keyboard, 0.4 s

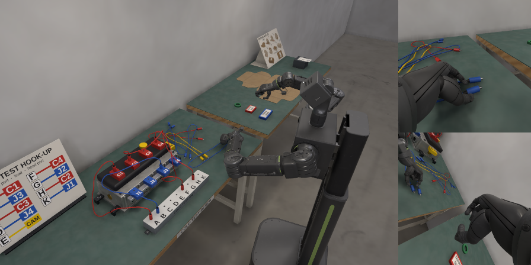R 392 901 1651, -23 95 22, -96 -26 7, 14, tips 14 21 91, 14 58 91, 5 36 62, -8 34 55, -18 33 50. L 191 1115 1488, 32 79 52, 85 0 -53, 14, tips 12 -21 105, 13 -58 106, 6 -37 62, -8 -34 55, -18 -33 50. Base. Camera 1137, 0 58 82, 100 -1 0

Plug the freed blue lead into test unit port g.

L> d1 f9 w3
